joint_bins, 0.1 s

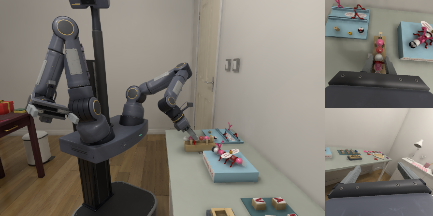R joints 64 -22 -60 151 69 87 0, 174 -396 277, 95 -31 -7, -25 -87 42, 110. L joints 9 58 48 115 72 -83 125, 490 93 80, 57 30 -77, 46 -89 0, 33. Torso joints 452. Base. Camera 710 -710 442, -43 86 -25, 89 45 0

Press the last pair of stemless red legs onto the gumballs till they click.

128 128 128 128 128 128 128 255 128 128 128 128 128 128 128 76 128 128 128 128
